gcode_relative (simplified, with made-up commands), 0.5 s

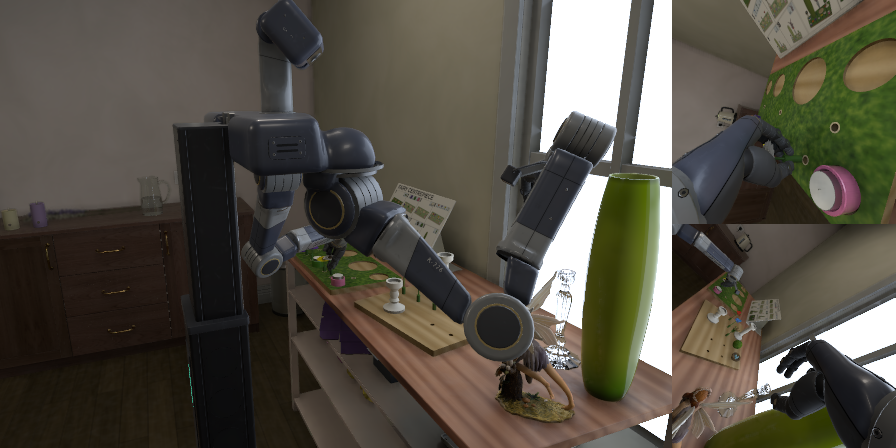R 478 -235 422, 40 23 -89, 20 92 33, 30, tips 14 24 125, 24 69 125, 7 69 125, -10 40 66, -22 39 60. L 356 591 62, -31 29 -91, -53 -84 -9, 3, tips 15 -37 124, 24 -56 125, 6 -54 126, -10 -43 56, -22 -41 51. Base. Camera -210 -929 638, 35 90 -25, 93 -36 -2

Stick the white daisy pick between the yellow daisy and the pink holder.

T2 G91 G1 X0.2 Y-1.5 Z-8.9 A-1.4 B1.7 C-1.0 S0.0
